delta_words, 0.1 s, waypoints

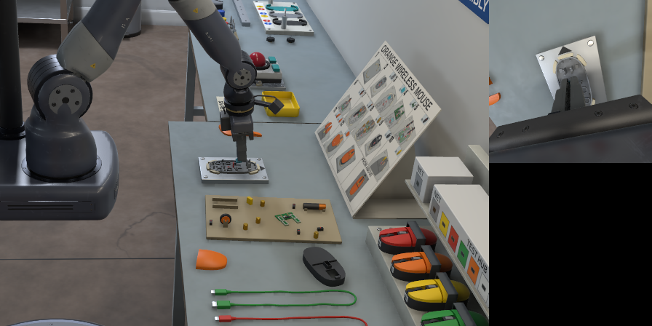R 60 847 1657, 11 99 13, 13 12 -98, 4. Base. Camera 1697, 4 46 88, 100 -8 0

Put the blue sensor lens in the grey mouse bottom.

R down 8 tipaway 0 close 4 B500500500
